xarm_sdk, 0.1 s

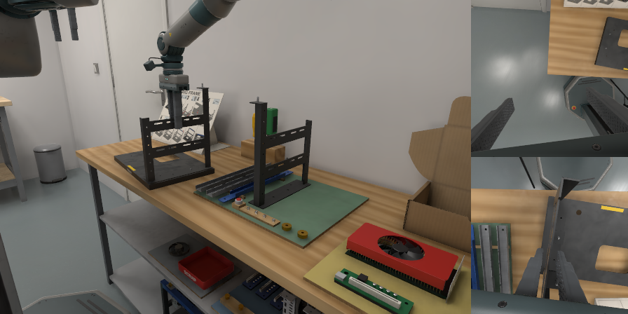R 444 -262 1005, -1 0 -100, 32 95 0, 23. L 472 399 1306, 0 0 -100, 0 -100 0, 128. Base. Camera -280 -995 1219, 79 53 -31, 56 -83 0
right.set_servo_cartesian([443.8, -262.0, 1004.7, -179.8, -0.4, 161.2])
right.set_gripper_position(154)
left.set_servo_cartesian([472.3, 399.2, 1306.5, -180.0, 0.1, 0.0])
left.set_gripper_position(850)
base.move(0.0, 0.0, 0.0)

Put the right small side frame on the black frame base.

right.set_servo_cartesian([443.4, -261.7, 1003.9, -179.7, -0.4, 161.3])
right.set_gripper_position(200)
left.set_servo_cartesian([472.5, 399.3, 1306.3, -179.9, 0.1, 0.0])
base.move(0.0, -0.1, 0.0)
